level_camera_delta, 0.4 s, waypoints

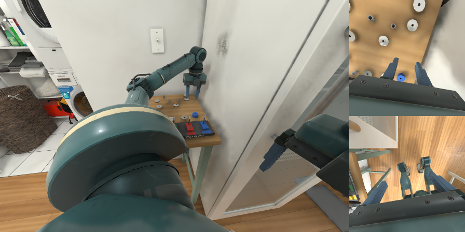R 205 209 72, 0 100 0, 43 0 -90, 110. L 101 293 600, -1 100 8, 99 0 14, 45. Base. Head 65 36. Camera 377, 0 59 81, 100 0 0

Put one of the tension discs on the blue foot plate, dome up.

R500500500 L482534595504500500500 B500500500 E500500
